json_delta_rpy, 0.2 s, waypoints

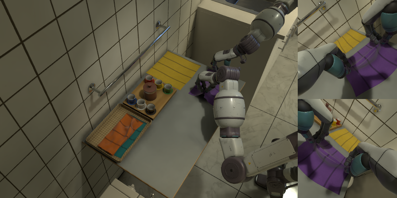R 565 -263 61, 0 0 -100, 100 -5 0, 0, tips 22 51 152, 30 71 154, 5 71 154. L 607 -92 61, 0 -1 -100, -91 41 -1, 0, tips 22 -50 152, 30 -69 154, 6 -69 153. Base. Camera 507 987 1278, 24 -58 -78, -94 -35 -2

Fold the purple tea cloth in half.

{"right": {"position": {"x": 0.1, "y": 0.0, "z": 1.9}, "thumb": {"thumb_x": 0.6, "thumb_y": 5.1, "thumb_z": -1.5}, "index": {"index_x": -0.5, "index_y": -4.5, "index_z": -2.2}, "middle": {"middle_x": 0.2, "middle_y": -1.0, "middle_z": -0.1}}, "left": {"position": {"x": 0.2, "y": 0.1, "z": 1.8}, "thumb": {"thumb_x": 0.6, "thumb_y": -5.3, "thumb_z": -2.3}, "index": {"index_x": -0.6, "index_y": 4.1, "index_z": -2.4}, "middle": {"middle_x": 0.0, "middle_y": 0.6, "middle_z": -0.7}}, "base": {"forward": 0.0, "left": -0.1, "turn_left": 0.0}}
